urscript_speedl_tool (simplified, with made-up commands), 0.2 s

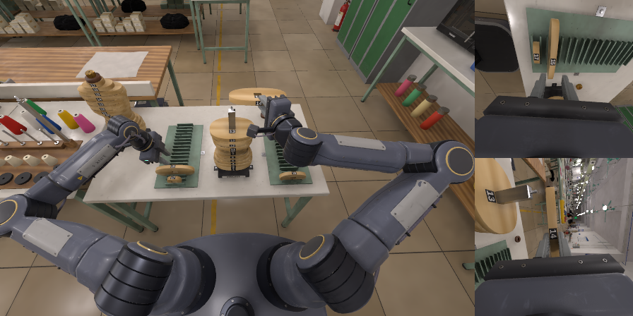R 78 377 460, -29 21 93, -1 -97 22, 17. L -291 634 428, 25 96 15, -5 -15 99, 31. Base. Camera 789, 0 83 56, 100 0 0

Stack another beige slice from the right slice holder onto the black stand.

right: speedl(in_tool([0.212, -0.039, 0.016, -0.53, -0.01, -0.14]), a=5)
right: rq_move(255)
left: speedl(in_tool([0.111, 0.010, 0.092, 0.46, -0.03, -0.08]), a=5)
left: rq_move(182)
set_base([0.000, 0.000, 0.00])
